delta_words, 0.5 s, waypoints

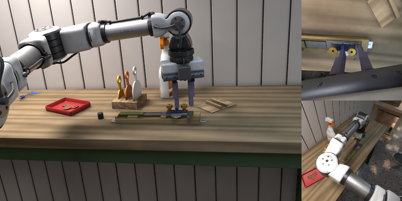R 63 343 890, 0 100 0, 100 0 9, 29. Base. Camera 401, -3 35 94, 100 9 0

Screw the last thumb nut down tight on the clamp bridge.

R left 5 up 63 near 3 open 40 B500500500
